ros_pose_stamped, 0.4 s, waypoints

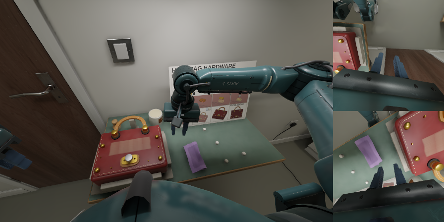R 367 -107 125, -5 2 -100, 20 98 1, 29. L 306 350 173, 0 1 -100, 16 99 1, 30. Base. Head -10 43. Camera 111 -14 482, 72 -13 -68, -18 -98 0
right_pose: {position: {x: 0.3671, y: -0.1071, z: 0.1249}, orientation: {x: -0.101, y: -0.995, z: -0.007, w: 0.025}}
right_gripper: {position: 0.0289}
left_pose: {position: {x: 0.3064, y: 0.3499, z: 0.1727}, orientation: {x: 0.081, y: 0.997, z: 0.004, w: 0.001}}
left_gripper: {position: 0.0301}
base: {forward: 0.0000, left: 0.0000, turn_left: 0.000}
head: {pan: -0.176, tilt: 0.751}

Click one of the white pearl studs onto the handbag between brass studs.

right_pose: {position: {x: 0.3618, y: -0.2723, z: 0.1072}, orientation: {x: -0.006, y: -1.000, z: 0.001, w: 0.006}}
left_pose: {position: {x: 0.3064, y: 0.3498, z: 0.1726}, orientation: {x: 0.081, y: 0.997, z: 0.004, w: 0.001}}
base: {forward: -0.0001, left: -0.0001, turn_left: 0.000}
